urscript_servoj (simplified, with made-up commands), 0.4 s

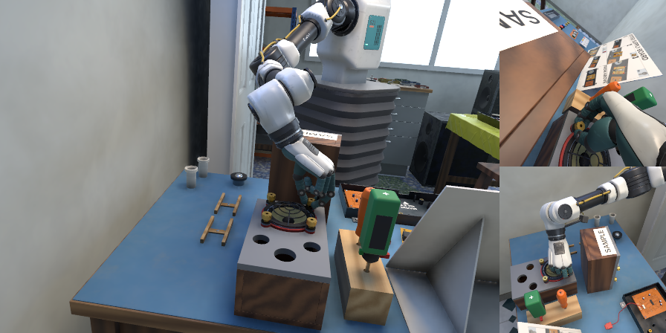R joints 21 56 61 85 -77 -67, 423 -573 137, -1 0 -100, 76 65 0, 6, tips 15 37 124, 24 58 126, 6 58 125, -11 40 66, -21 39 59. Torso joints 440. Base. Camera 879 -1057 456, -76 54 -36, 55 83 7
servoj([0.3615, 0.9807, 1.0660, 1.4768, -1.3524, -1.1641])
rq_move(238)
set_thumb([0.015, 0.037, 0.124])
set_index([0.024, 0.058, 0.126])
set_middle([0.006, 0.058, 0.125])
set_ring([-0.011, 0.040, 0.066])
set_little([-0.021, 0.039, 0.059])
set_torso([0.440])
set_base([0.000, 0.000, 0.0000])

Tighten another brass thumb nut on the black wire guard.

servoj([0.0758, 1.0919, 1.3360, 1.4860, -1.0087, -0.7001])
rq_move(255)
set_thumb([0.017, 0.053, 0.117])
set_index([0.022, 0.048, 0.122])
set_middle([0.005, 0.050, 0.121])
set_ring([-0.010, 0.041, 0.060])
set_little([-0.020, 0.040, 0.055])
set_base([0.000, 0.000, 0.0003])
